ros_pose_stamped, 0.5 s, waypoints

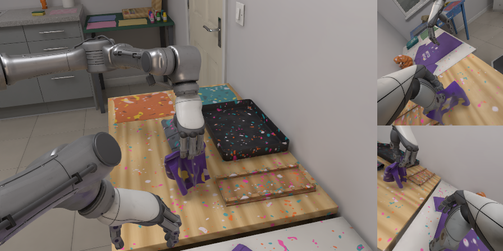R 517 -241 933, 0 14 -99, 100 0 0, 77, tips 11 4 134, 25 98 136, 6 98 135, -11 98 132. L 654 12 943, -2 18 -98, 0 98 18, 0, tips 19 -49 131, 24 -64 135, 7 -64 135, -11 -59 132. Base. Camera 522 -700 1427, 17 85 -49, 97 -22 -4
right_pose: {position: {x: 0.5166, y: -0.2408, z: 0.9329}, orientation: {x: -0.705, y: -0.706, z: -0.049, w: 0.050}}
right_gripper: {position: 0.0772}
right_thumb: {thumb_x: 0.0110, thumb_y: 0.0042, thumb_z: 0.1339}
right_index: {index_x: 0.0251, index_y: 0.0978, index_z: 0.1355}
right_middle: {middle_x: 0.0062, middle_y: 0.0975, middle_z: 0.1353}
right_ring: {ring_x: -0.0113, ring_y: 0.0981, ring_z: 0.1316}
left_pose: {position: {x: 0.6539, y: 0.0120, z: 0.9426}, orientation: {x: 0.001, y: -0.996, z: -0.092, w: 0.010}}
left_gripper: {position: 0.0000}
left_thumb: {thumb_x: 0.0186, thumb_y: -0.0491, thumb_z: 0.1309}
left_index: {index_x: 0.0243, index_y: -0.0643, index_z: 0.1352}
left_middle: {middle_x: 0.0071, middle_y: -0.0642, middle_z: 0.1351}
left_ring: {ring_x: -0.0112, ring_y: -0.0586, ring_z: 0.1317}
base: {forward: 0.0000, left: 0.0000, turn_left: 0.000}

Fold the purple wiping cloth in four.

right_pose: {position: {x: 0.5164, y: -0.2402, z: 0.9332}, orientation: {x: -0.705, y: -0.706, z: -0.048, w: 0.050}}
right_gripper: {position: 0.0773}
right_thumb: {thumb_x: 0.0114, thumb_y: 0.0040, thumb_z: 0.1339}
right_index: {index_x: 0.0250, index_y: 0.0971, index_z: 0.1354}
right_middle: {middle_x: 0.0061, middle_y: 0.0971, middle_z: 0.1352}
right_ring: {ring_x: -0.0112, ring_y: 0.0983, ring_z: 0.1316}
left_pose: {position: {x: 0.6497, y: 0.0892, z: 0.9500}, orientation: {x: 0.001, y: -0.993, z: -0.118, w: 0.007}}
left_thumb: {thumb_x: 0.0196, thumb_y: -0.0670, thumb_z: 0.1226}
left_index: {index_x: 0.0221, index_y: -0.0470, index_z: 0.1282}
left_middle: {middle_x: 0.0065, middle_y: -0.0555, middle_z: 0.1311}
left_ring: {ring_x: -0.0112, ring_y: -0.0593, ring_z: 0.1317}
base: {forward: 0.0000, left: 0.0001, turn_left: 0.000}
